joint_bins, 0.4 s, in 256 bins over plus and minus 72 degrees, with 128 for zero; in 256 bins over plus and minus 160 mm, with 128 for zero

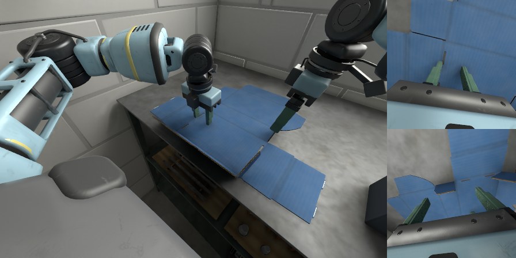R joints 145 0 -102 57 119 -85 150, 591 44 100, 0 15 -99, -100 8 1, 110. L joints 136 52 -97 107 91 -85 49, 540 261 16, 15 -1 -99, -10 -100 0, 44. Torso joints 298. Base. Head 37 44. Camera 211 49 342, 57 43 -70, 61 -80 0

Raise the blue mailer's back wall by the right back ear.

126 128 127 129 126 130 129 255 128 128 128 128 128 128 128 102 128 128 128 128 128 128
